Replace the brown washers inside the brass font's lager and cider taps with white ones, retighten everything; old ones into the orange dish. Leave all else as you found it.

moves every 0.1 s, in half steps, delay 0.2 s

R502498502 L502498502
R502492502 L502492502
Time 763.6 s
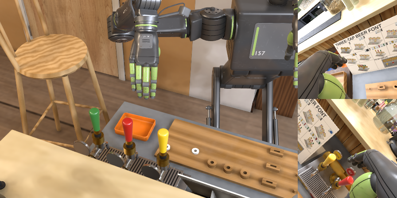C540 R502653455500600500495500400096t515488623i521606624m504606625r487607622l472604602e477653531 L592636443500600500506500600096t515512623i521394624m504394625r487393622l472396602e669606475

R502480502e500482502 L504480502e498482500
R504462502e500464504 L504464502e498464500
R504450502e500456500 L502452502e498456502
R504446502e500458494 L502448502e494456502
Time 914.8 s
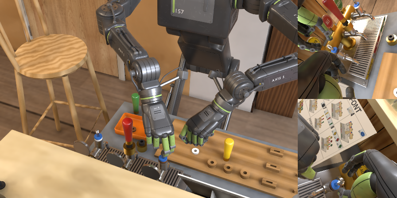C540 R510692431500600500531500405031t515524625i524570626m506570625r490540566l478540559e470640523 L536704445500600500592500538018t517476606i517430607m506456574r490460566l479461560e629646480

R500510504
R500526504
R500538504
R498542504
R498536504
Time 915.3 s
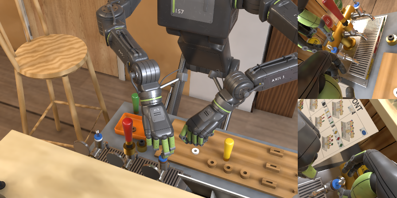C540 R510694431500600500531500405031t515524625i524570626m506570625r490540566l478540559e470642523 L536704445500600500592500538018t517476606i517430607m506456574r490460566l479461560e629646480

R498528504t500506500i500494500m500495501
R500512504m500489501
R500502504500498500500t500505500i500493500m500495500
Rt500505500i500494500m500494499
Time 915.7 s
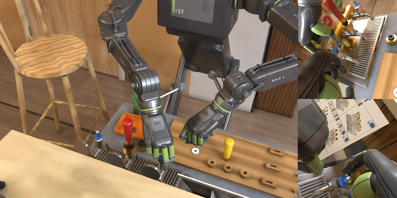C540 R510703431500600500531500405029t515525625i524568626m506569625r490540566l478540559e471647523 L536704445500600500592500538018t517476606i517430607m506456574r490460566l479461560e629646480

Rt500504499i499498499m500497498
Rt501506498i499498498m500496498r500500498l501500498
Ri499499499m500497499r500500497
Rr500500497l500500497
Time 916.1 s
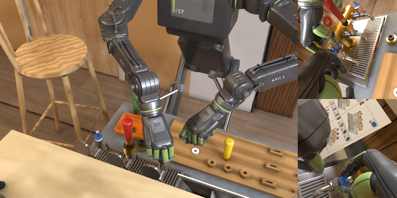C540 R510703431500600500532500405019t515529625i524562626m506563626r490540566l478540559e471647523 L536704445500600500592500538018t517476606i517430607m506456574r490460566l479461560e629646480

Rt500505499r500500497
Rt500504499l500500498
R500494504
R500484504r500501498l500501498
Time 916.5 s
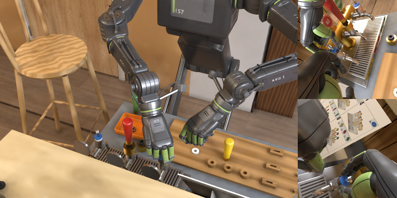C540 R510703431500600500532500405019t515529624i524563625m507563626r490540562l479540556e471647523 L536704445500600500592500538018t517476606i517430607m506456574r490460566l479461560e629646480

R498470504500502500500
R498460504
R500454506
R498442508e494468500
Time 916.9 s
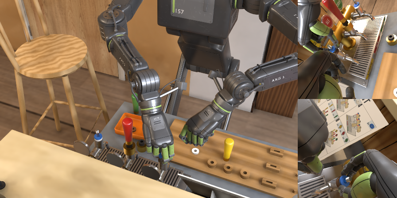C540 R510700431500600500531500405019t515529624i523563625m507563626r490541560l478541554e470646523 L536704445500600500592500538018t517476606i517430607m506456574r490460566l479461560e629646480

R494430510e490458503 L498496502
R485414517 L488490497500496500500
R479402527 L475480489500490500500
R470398537 L455464478500482500500
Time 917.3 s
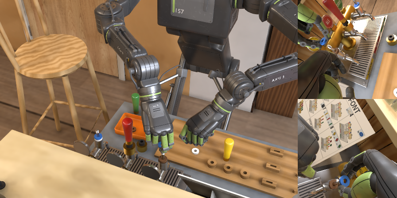C540 R509688431500600500531500405019t515529624i523563625m507563626r490541560l478541554e468638524 L536704445500600500592500538018t517476606i517430607m506456574r490460566l479461560e628645480

R464404544 L438452467500474498500
R451424556t499506498e444462535 L430446462500470498500
R441448567t499507498i500497499m500495498r500501499e429472551 L430452462498470500500
R432474579l500500499e421490560 L436480465498472500500
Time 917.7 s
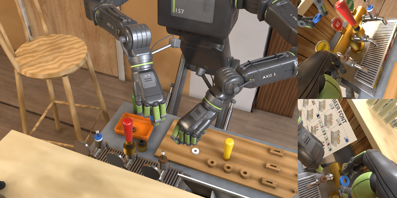C540 R503667438499600500531500405019t515529624i523563625m507563626r490541560l478541554e459628528 L527697440500600501587500550018t517476606i517430607m506456574r490460566l479461560e619643477

R430498581r499501498e420504568 L445508469498476500500
R434528577m499495498 L461518480498482500500
R441554567l501501499 L477514489498488500500
R455580552t500506499i500498500 L492508496
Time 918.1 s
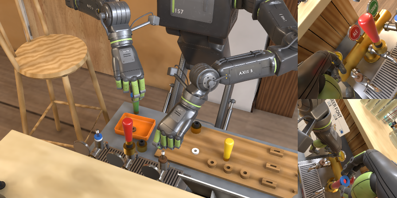C540 R488661454500600499531499405018t514529624i524562625m507563626r490542558l478541553e441625541 L513693431500600501574499567018t517476606i517430607m506456574r490460566l479461560e603641473

R470592539t500505499i500499500m500496499l501500500 L500502500
R479592529r500500501 L502500502500500502500
R483582523l500499501
R487560517e491528516
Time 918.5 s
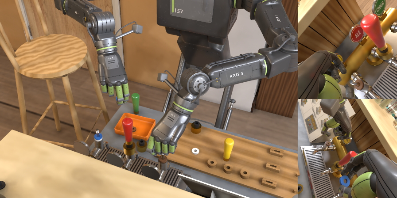C540 R478677465500600500531500405018t514529624i524562625m506563626r490542558l478541552e430634553 L510695429500600500571500571018t517476606i517430607m506456574r490460566l479461560e599642473

R491536512e496510508
R498516506
hold
hold
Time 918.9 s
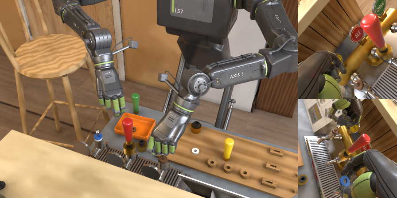C540 R475690468500600500531500405018t514529624i524562625m506563626r490542559l478541553e427640557 L510695429500600500571500571018t517476606i517430607m506456574r490460566l479461560e599643473

hold
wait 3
R502498500
hold
hold
